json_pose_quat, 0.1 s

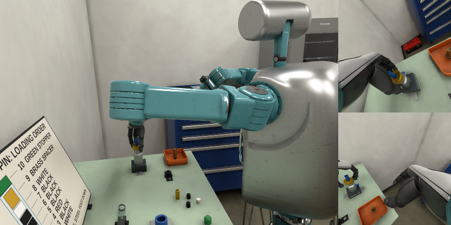R 473 -11 195, 11 54 -84, 98 -21 0, 32, tips 15 14 125, 15 79 126, 6 43 74. L 538 211 104, -1 1 -100, -92 38 1, 44, tips 16 -17 124, 21 -76 125, 4 -76 125. Base. Camera -155 836 493, 62 -74 -27, -77 -63 -4
{"right": {"position": [0.473, -0.011, 0.195], "rotation": [0.181, -0.745, -0.602, -0.223], "gripper": 0.032, "thumb": [0.015, 0.014, 0.125], "index": [0.015, 0.079, 0.126], "middle": [0.006, 0.043, 0.074]}, "left": {"position": [0.538, 0.211, 0.104], "rotation": [0.004, 0.556, -0.831, -0.006], "gripper": 0.044, "thumb": [0.016, -0.017, 0.124], "index": [0.021, -0.076, 0.125], "middle": [0.004, -0.076, 0.125]}, "base": [0.000, 0.000, 0.000]}

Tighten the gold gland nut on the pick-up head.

{"right": {"position": [0.474, -0.011, 0.194], "thumb": [0.015, 0.015, 0.125], "middle": [0.006, 0.044, 0.074]}, "left": {"position": [0.539, 0.210, 0.105], "rotation": [0.001, 0.710, -0.704, -0.003], "thumb": [0.016, -0.018, 0.124]}}
